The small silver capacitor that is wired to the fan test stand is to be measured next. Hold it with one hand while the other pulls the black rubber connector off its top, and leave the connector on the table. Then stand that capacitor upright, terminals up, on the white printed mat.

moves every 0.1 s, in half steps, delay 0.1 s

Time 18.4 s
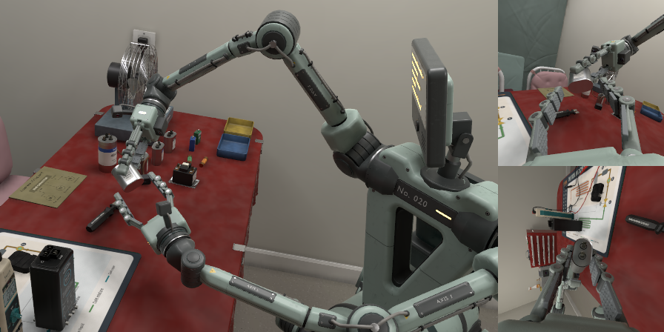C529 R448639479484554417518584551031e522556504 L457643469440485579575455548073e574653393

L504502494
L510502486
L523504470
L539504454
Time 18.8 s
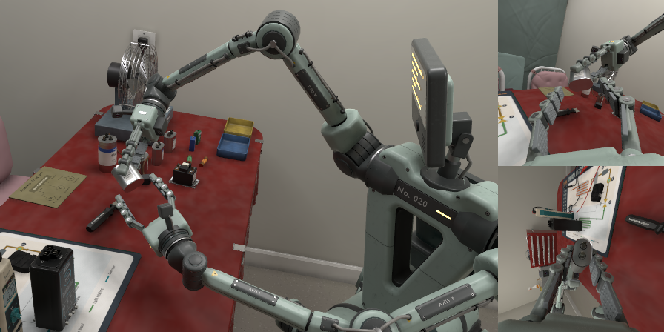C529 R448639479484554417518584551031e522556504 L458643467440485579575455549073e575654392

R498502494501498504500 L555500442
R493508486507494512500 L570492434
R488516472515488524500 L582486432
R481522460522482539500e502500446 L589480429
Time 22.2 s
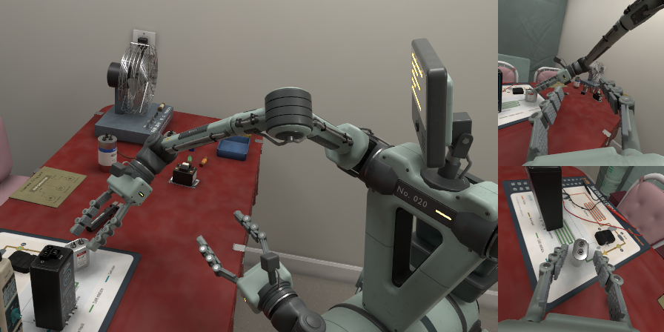C529 R435661451448564443426499567052e528578448 L505633427440485579575455548073e619654345

R525412529
R523414523
R515432518
R509456512
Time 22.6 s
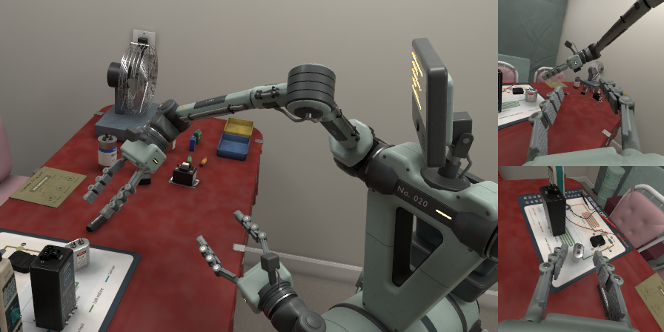C529 R441643456448564443426499567052e536567450 L505633427440485579575455548073e619654345

R504480505
hold
hold
hold
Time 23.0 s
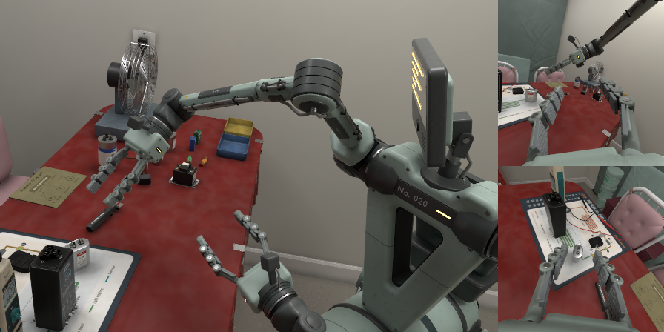C529 R442639457448564443426499567052e539564450 L505633427440485579575455548073e619654345

hold
hold
hold
hold
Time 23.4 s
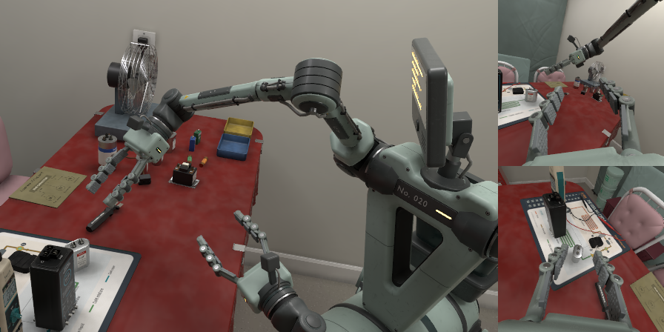C529 R442639457448564443426499567052e538564451 L505633427440485579575455548073e619654345

hold
hold
hold
hold
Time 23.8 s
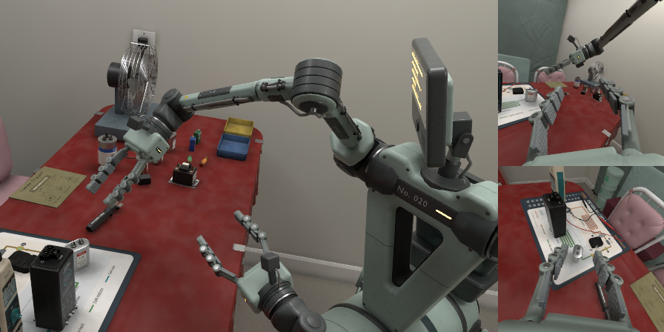C529 R441639457448564443426499567052e538564451 L505633427440485579575455548073e619654345

done
